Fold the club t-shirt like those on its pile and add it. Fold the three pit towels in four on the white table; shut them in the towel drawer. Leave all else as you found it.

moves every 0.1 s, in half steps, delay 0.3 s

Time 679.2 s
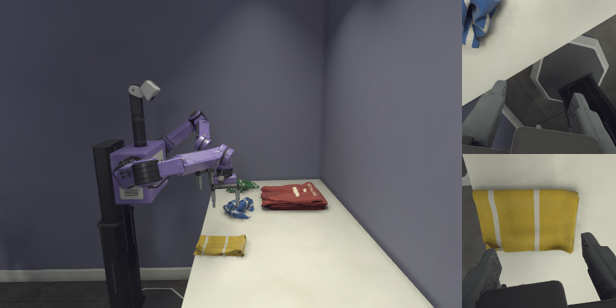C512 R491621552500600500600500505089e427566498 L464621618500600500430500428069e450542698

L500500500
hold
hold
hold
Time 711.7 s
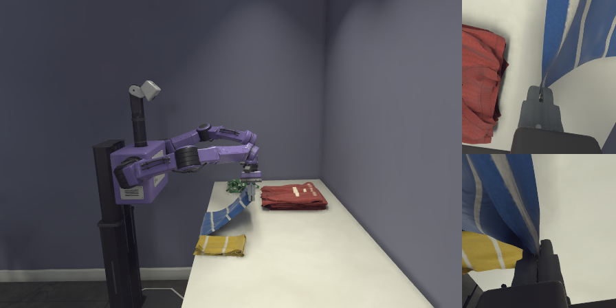C512 R520625577500597474600500498006e456564537 L521620645500600500400500502002e459562702

hold
hold
hold
hold
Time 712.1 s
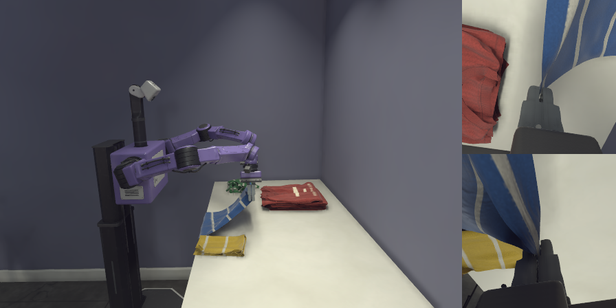C512 R520625577500597474600500498006e456564537 L521620645500600500400500502002e459562702

hold
hold
hold
hold
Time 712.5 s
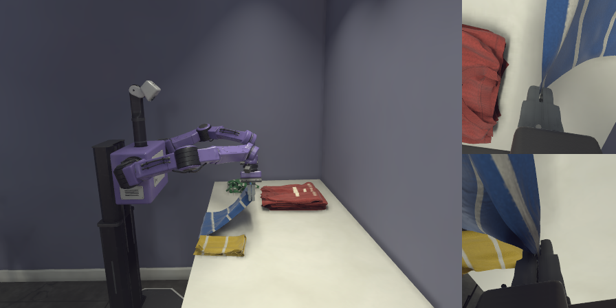C512 R520625577500597474600500498006e456564537 L521620645500600500400500502002e459562702

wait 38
R509500504503500495500 L513502503501500496500
R522502507504498491500 L528504506500500492500e505512497
R536506512507496486500 L547510509501500485500e507520496
R549510515510496481500 L561514512499500480500
R555512516511494477500 L569518514500500475500
R561512514512494474500e505524497 L573518513500500475500
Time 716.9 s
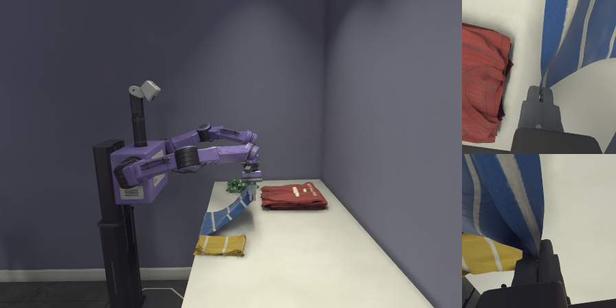C512 R522625577503597475600497498006e456564537 L523620645503600500400503502002e459563702

R562512510512494472500e504526493 L572520510500500473500
R563514507512496472500e504528493 L574520507499502471500
R567516505511496471500 L573522505501502469500
R567518505511496471500 L571522506501500469500
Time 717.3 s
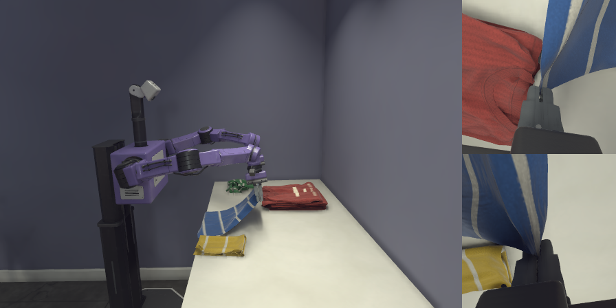C512 R531627580515597482599485501006e457567537 L535623648515599500401515502002e461566701

R556516503510496475500 L558520503500500475500
R542512502508498480500 L544514502500500482500
R525508500 L527508500499500488500
hold
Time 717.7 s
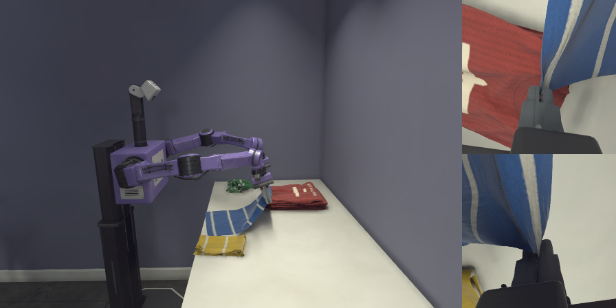C512 R542630581531594488595469501006e458572537 L547627649531595500405531502002e462569699

hold
hold
hold
hold
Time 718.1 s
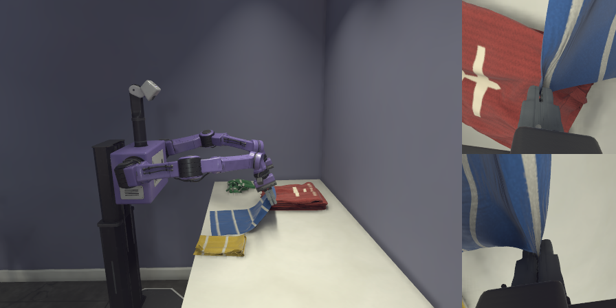C512 R546631581537592491593463501006e458573537 L551628649537593500407537502002e463571698

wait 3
R487496499501500504500 L487496499500500502500
R473492498502500508500 L473492498499500506500e495494514
R456486496503500512500 L454486497501500512500e492490518
R443484495504500516500 L441480495500500516500e491486521
R437484493504500518500 L435478493500500518500e489482521
R436484491505500519500 L430480492500500518500
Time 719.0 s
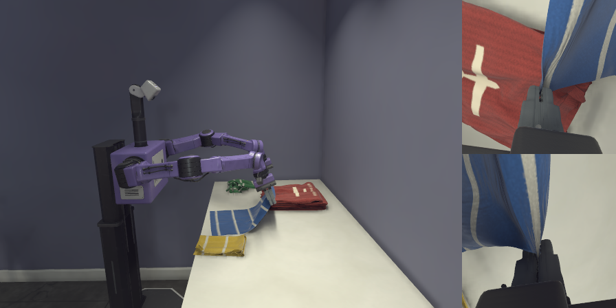C512 R544631581536593491593464501006e458573536 L550628649536593500407536502002e462570699

R436488489505500521500 L428484492501502520500
R438488488505500521500e484494469 L428484492501500520500
R438490488507502519500 L428486490501500520500
R439492488507502519500 L429486488500500518500
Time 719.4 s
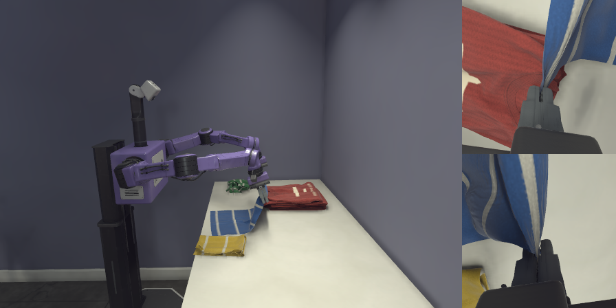C512 R535628580528596493596472500006e455570530 L540625648528596500404528502002e461568702

R441492487507500519500 L429488486500500518500
R443494485507500519500 L429490486500500518500e492486510
R443498485506500515500 L429496486502500516500e491492514
R443504485 L431502488
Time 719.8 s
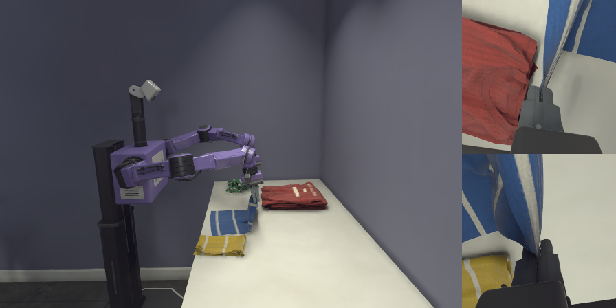C512 R524627578517598497599483499006e452569524 L528622646517599500402517502002e459564705

R445514486501500506500 L433514487501500506500
R448522488 L436522489
R450530489e480514468 L440532490
R455532492 L446536490
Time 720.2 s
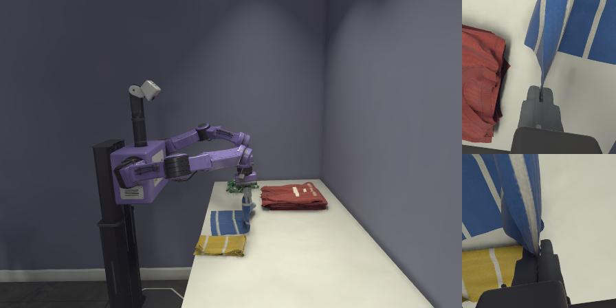C512 R516626576509600500600491499006e449568519 L518621644509600500400509502002e457562708

R463530492 L457532494
R474522494 L468524495
R485514497 L481514498
hold
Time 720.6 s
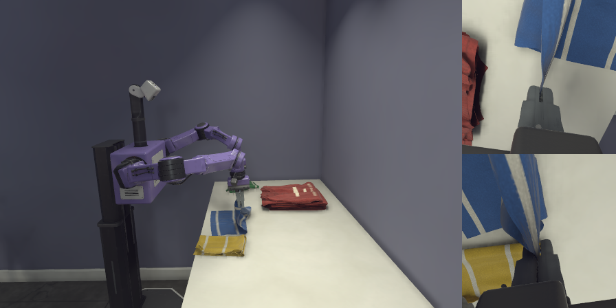C512 R506630574507600500600493499006e445569513 L506626642508600500400508502002e455561711

hold
hold
hold
L500500500
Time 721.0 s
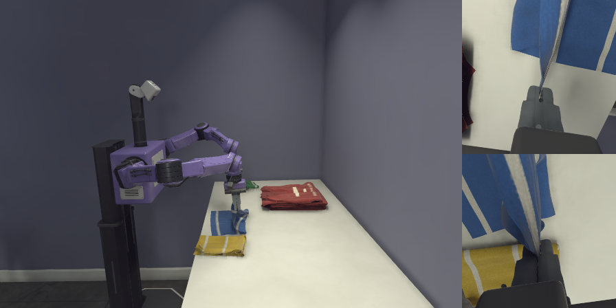C512 R503633573507600500600493498006e443570511 L502629641508600500400508502002e455562712

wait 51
R509496502 L508492500
R521492503 L519484502
R536488506 L535472502
R549488509 L546466501e508502484
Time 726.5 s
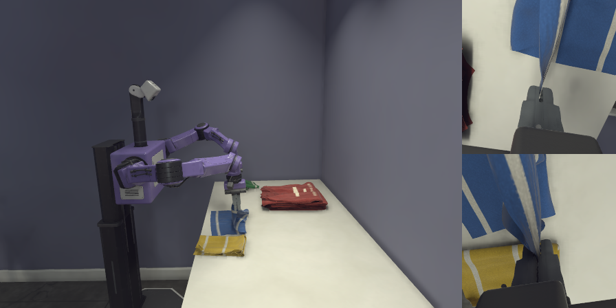C512 R503633573507600500600493499006e443570511 L502629641508600500400508502002e455562712

R558490511500500498500 L554462502e509502479
R564492511 L556466503
R568494510 L556472503498500499500
R568496509501500496500e529512543 L556480503
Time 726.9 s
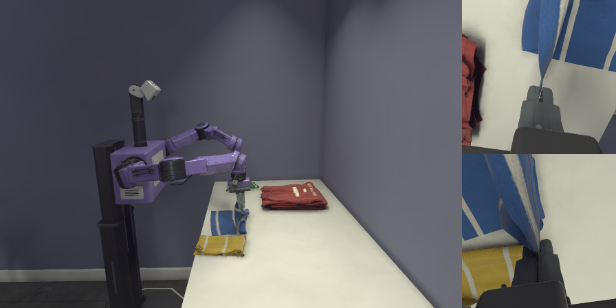C512 R509632574507600500600493499006e446569514 L508625641507600500400507502002e455561710

R570502508501500487500e525516535 L554490502499500494500
R572510508500500482500e519520528 L554498502500500490500
R572518508499500478500e516520525 L549504501501500487500
R567524507498500476500e516520523 L548506503501500485500
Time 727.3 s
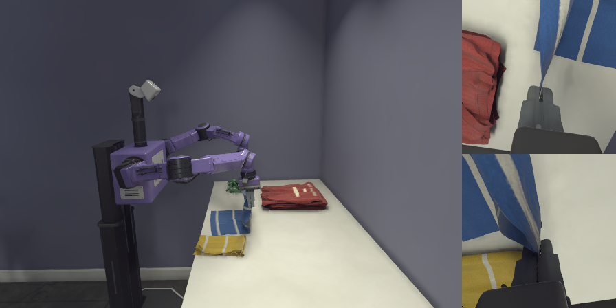C512 R521631576508600500600492499006e451570522 L517620642508600499400508502002e457561706

R565532505500500475500e512522518 L542512502499500488500
R559536505500500475500e512524516 L537516501499500488500
R548532503499500480500e509524512 L529516501500500490500
R533524502501500485500 L521512501
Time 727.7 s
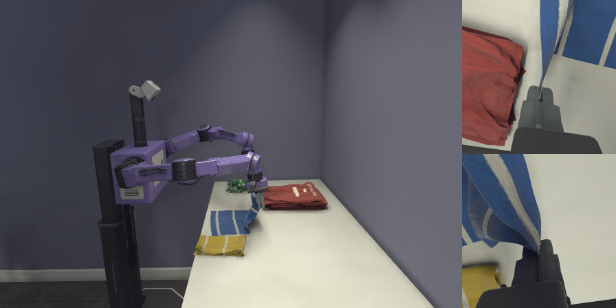C512 R532634577520598499598480499006e454573527 L526621642514599500401514502002e459563703

R512506499501500494500 L506502501
R491490498500500502500 L491492498500500502500
R468478497501500512500 L476482495499500506500
R453472495500500518500 L464480494500500510500
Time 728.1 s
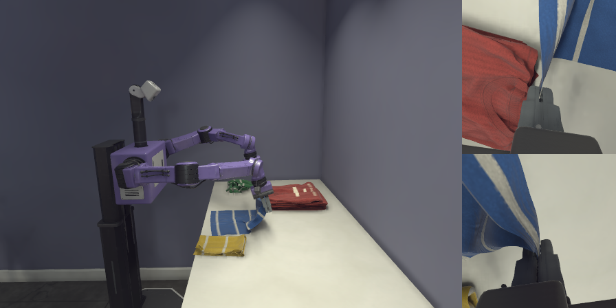C512 R540639578530596500596470498006e456577529 L530623642519598499402519502002e460565702

R443474493501500520500 L454484497501500512500
R437482493499500523500 L446490496501500514500
R436492491501500520500e486490475 L441498495501500512500
R437500493500500516500e485494473 L439506496500500510500
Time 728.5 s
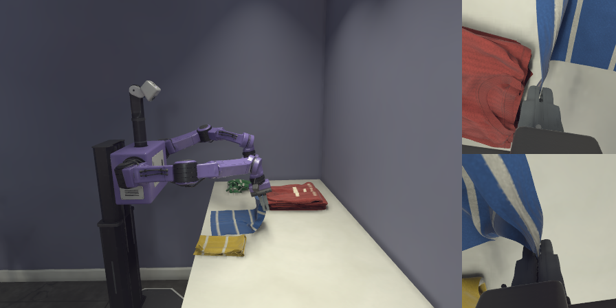C512 R535636577524597500597476498006e455575528 L527621642516599499401516502002e459563702

R441508494501500512500e484500469 L439516496500500508500e490502527
R445514495500500510500 L442522497
R450520496500500508500 L444530497499500504500
R453524495499500506500 L446534498
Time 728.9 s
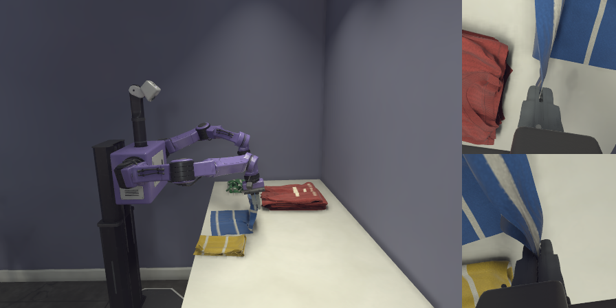C512 R526634576514599500599486498006e453573524 L518620641511599500401511502002e458561705

R458528496499500506500 L448536498501500504500
R460528495 L450536498
R467524498501500504500 L458530498
R477518497 L471524499499500502500
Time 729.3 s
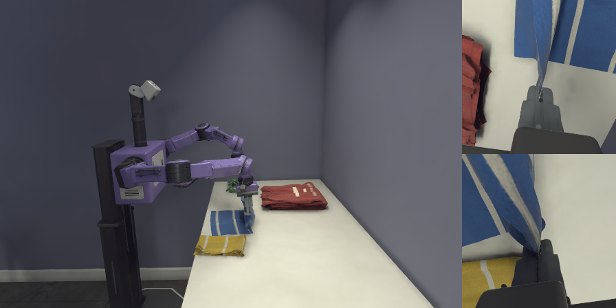C512 R517637575510600500600490498006e450573519 L509625641508600499400508502002e456562709

R485512499 L484514500
R494506499500500502500 L492506500
hold
hold
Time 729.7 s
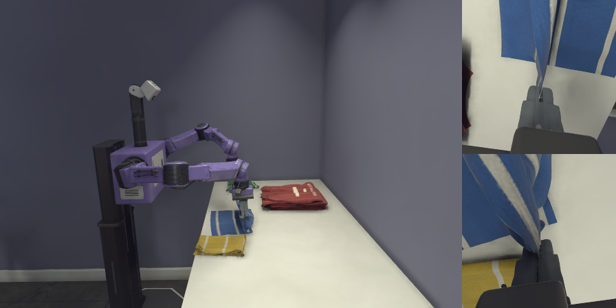C512 R511642574508600500600492498006e448574516 L501630640507600500400507502002e455562711

hold
hold
hold
hold
hold
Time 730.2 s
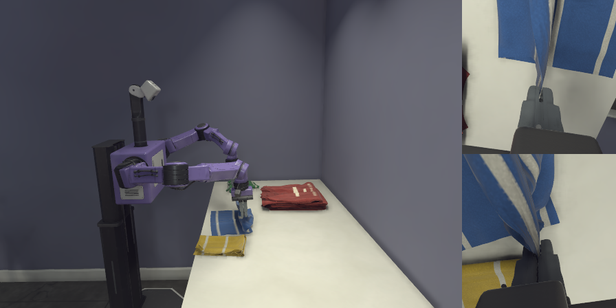C512 R511642574507600500600493498006e448574516 L501631640507600499400507502002e455562712

hold
hold
hold
hold
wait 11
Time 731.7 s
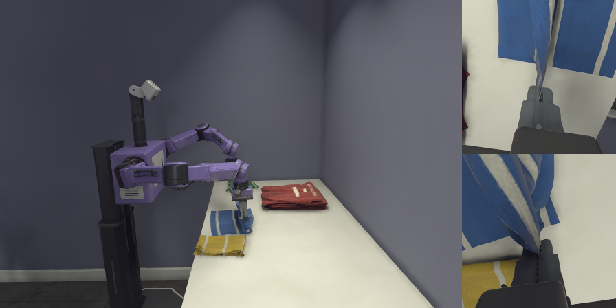C512 R511642574507600500600493498006e448574516 L501631640507600499400507502002e455562712

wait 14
R492502500500500498500 L492508500501500498500
R484506500499500494500e490508486 L484516500501500496500e498508509
R473512500500500490500 L471526501501500494500e495512515
R467516502499500488500 L463532499500500492500
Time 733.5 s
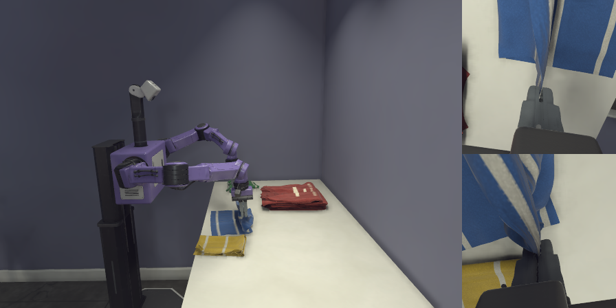C512 R511642574507600500600493498006e448574516 L501631640507600499400507502002e455562712

R463518501499500486500 L458536498500500490500
R461518501499500486500 L456538498500500490500
R461518501501500485500 L457540500500500490500
R461518501500500484500 L457540500502500489500
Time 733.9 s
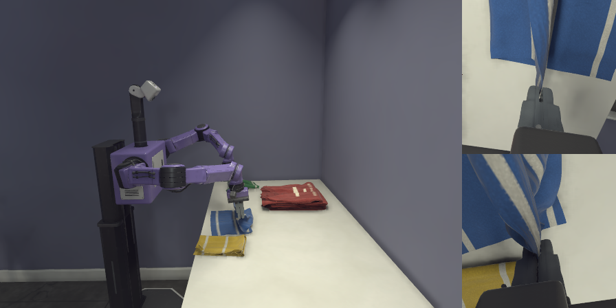C512 R507644574513599500599487498006e446575513 L496635640511599500401511502002e454564714

R461518501500500484500 L456540498502500489500
R461518501498500484500 L458540498499500488500e500514508
R464516503500500484500 L458540498499500488500e501516506
R464516503500500482500 L459542500499500488500e503518503
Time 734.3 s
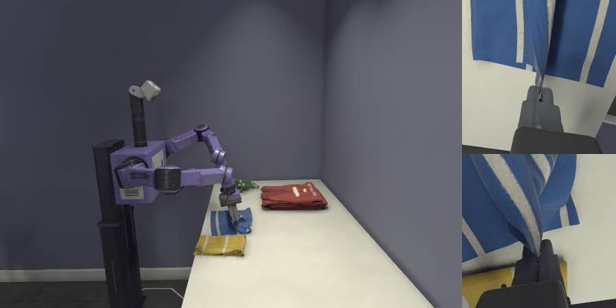C512 R500647574522598499598478498006e442576508 L489642640517599500402517502002e453564716

R466516502499500480500 L459542500499500488500
R466516502499500480500 L458540498499500488500
R465518500499500480500 L458540498499500488500
R467516502499500480500e484518485 L461540499501500487500
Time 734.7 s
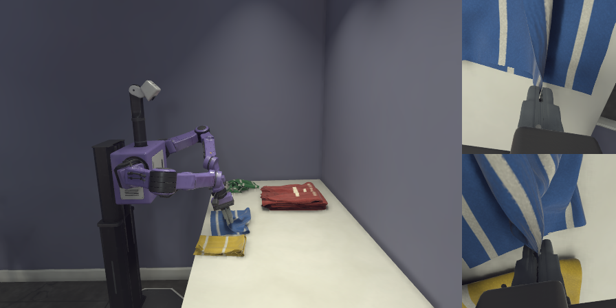C512 R494650575532595499595468498006e438577504 L482649640524597500403524502002e454566717

R474512502500500482500e487520489 L467534500499502488500
R480508503 L475524500500502492500
R488504501500500492500 L485514499
L494506499500500498500
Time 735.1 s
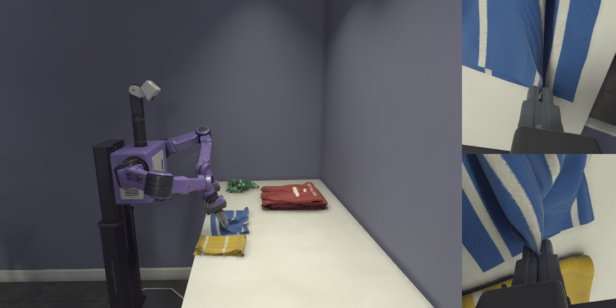C512 R488653575543590499590457498006e435579501 L476656639531595500405531502002e455568716

hold
hold
hold
hold
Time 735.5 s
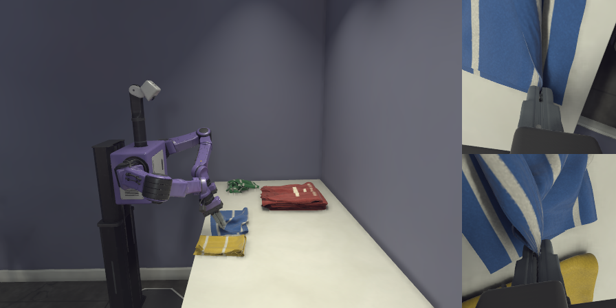C512 R486654575547588499588453498006e434581500 L473658639534594499406534502002e456570715

hold
R498498500500500500511 L498498500500500500510
R496496501500500500527 L498496500500500502518
R494494499 L496494501501500504500
R492492500500500500517 L496494501501500504510
R492492500 L496494501501500504500
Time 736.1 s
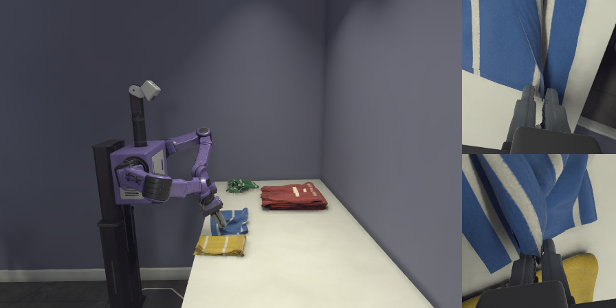C512 R486654575547588499588453498011e434581500 L473658639534594499406534502012e455570715

R490492500500500502504 L494494499501500504504
R482492500500500508500 L485490499500500508500
R468488497500500516507 L475482500499500515508
R457478494501500529500 L471466501501500522500e489486515
